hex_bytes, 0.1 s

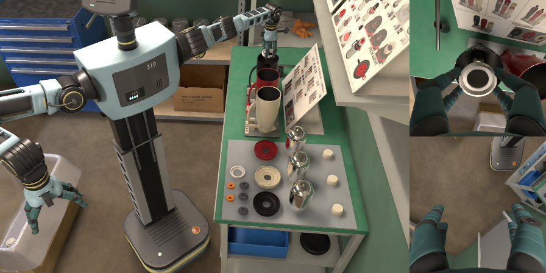R -424 788 495, 0 100 0, 81 0 58, 112, tips 19 -66 131, 19 66 131, -19 66 131, -19 -66 131. L 286 1009 1554, 0 100 0, 7 0 -100, 52, tips 19 34 130, 19 -34 131, -19 -33 131, -19 34 131. Base. Camera 1284, -3 72 69, 100 4 0

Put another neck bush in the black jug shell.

8008008008008008000008008008008008008008008008008008008007F2806837800800800AA9800800800800800800800800800800800800800800800
